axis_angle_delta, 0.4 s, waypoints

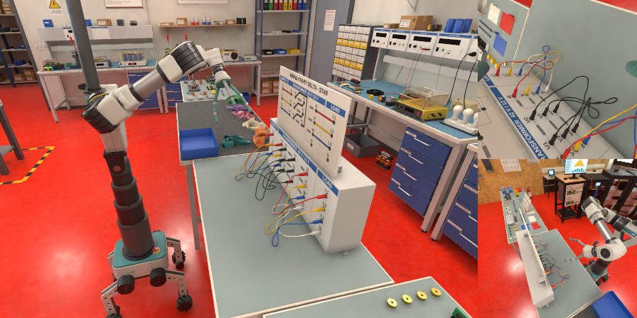R 565 -104 1214, 13 -66 -74, 16 75 -64, 175, tips 0 -96 200, 84 48 199, -84 48 199. Base. Camera 258 -1279 1619, 24 85 -48, 96 -28 -1

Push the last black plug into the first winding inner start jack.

done
